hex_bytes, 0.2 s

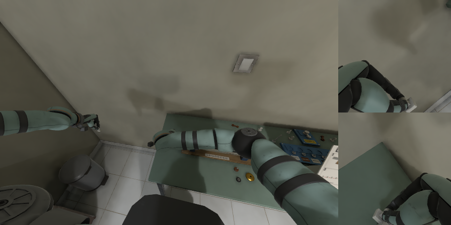R 14 573 339, 17 98 4, 25 -8 96, 0, tips 13 34 104, 14 44 106, 6 37 53. L -393 487 372, 0 100 0, -13 0 -99, 0, tips 13 -31 104, 14 -42 105, 6 -38 52. Base. Head 11 41. Camera 644, -1 71 70, 100 1 0

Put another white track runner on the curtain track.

7D48028027FE7FF7E3FFF800800800800800800800800800800800800800800800FFF800800800800800800800800800800800800800800
